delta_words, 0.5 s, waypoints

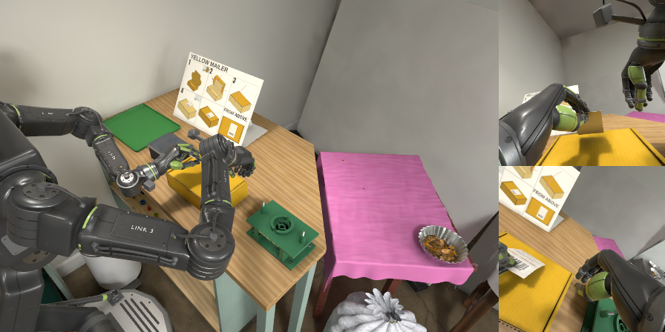R -45 725 784, -6 99 12, 64 -5 76, 7, tips 15 36 125, 21 58 125, 4 58 125, -12 58 122, -28 60 109. L -174 721 836, 81 49 33, -21 77 -61, 0, tips 15 -44 124, 24 -54 125, 6 -59 124, -10 -43 56, -22 -42 51. Base. Camera 883, 0 67 75, 100 0 0

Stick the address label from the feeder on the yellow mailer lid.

R left 40 down 17 away 45 close 1t500500499i500500500m500500500r500500500l500500500 L left 10 down 30 near 10 tipaway 0t501494498i499505498m501501499r500500500l500500500 B500500500
